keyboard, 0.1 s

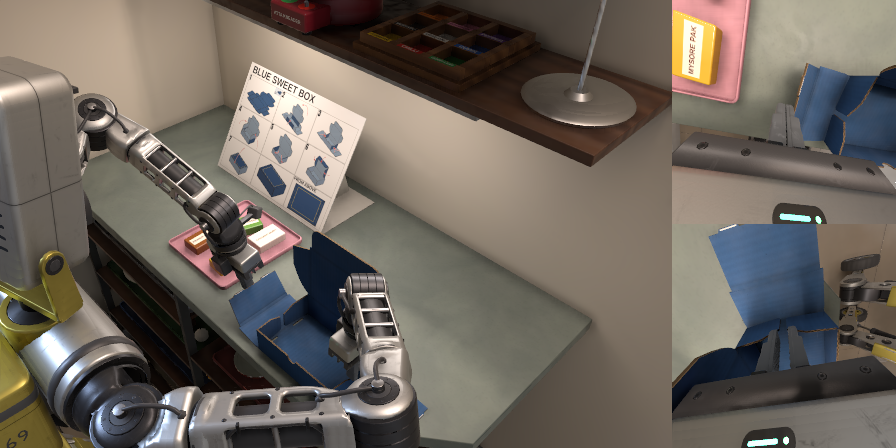R 39 923 716, -5 100 5, -71 0 -71, 13. L -183 916 930, 16 98 12, 71 -3 -70, 0. Base. Camera 983, 0 63 78, 100 0 0

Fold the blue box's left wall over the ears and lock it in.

R> z2 L> d5 r9 s5 z15
